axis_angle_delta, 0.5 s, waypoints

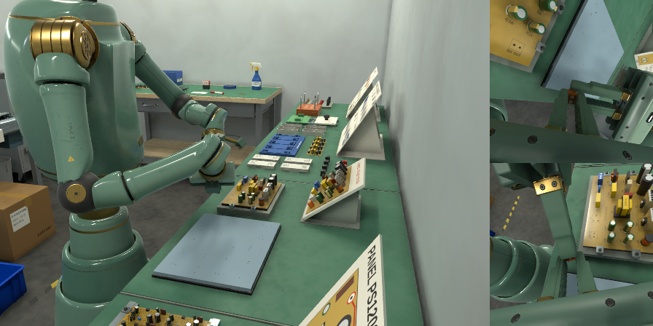R 360 -136 888, 0 70 -71, 100 0 0, 14. L 360 -113 899, -1 -71 -71, 1 -71 71, 12. Base. Camera 386 -1144 1306, 6 94 -32, 100 -6 0

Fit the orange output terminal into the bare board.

right position: -0.1 0.0 0.0; gripper: 2.9
left position: 0.0 0.0 -0.1; rotation: 0.97 -0.24 -0.07 0.4; gripper: 0.7
base: 0.0 0.0 0.0
